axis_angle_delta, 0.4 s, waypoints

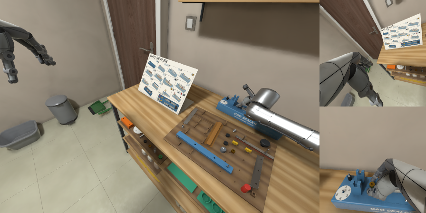R 760 -453 83, 45 26 -86, 55 -84 4, 10, tips 16 33 134, 17 70 135, 7 48 69, -11 46 62. L 472 399 415, 0 0 -100, -100 0 0, 104, tips 9 10 133, 25 -112 135, 6 -113 135, -11 -113 131. Base. Camera 138 5 569, 76 5 -65, 6 -100 0

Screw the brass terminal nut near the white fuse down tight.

right position: 0.0 -0.2 0.1; rotation: 0.02 0.00 1.00 37.8; gripper: 0.9; thumb: 0.1 0.1 0.0; index: 0.0 -0.1 0.0; middle: 0.0 -0.3 0.8; ring: 0.0 -0.2 0.8
left position: 0.1 0.0 -0.1; rotation: 0.57 0.75 0.35 0.1
base: 0.0 0.0 0.0
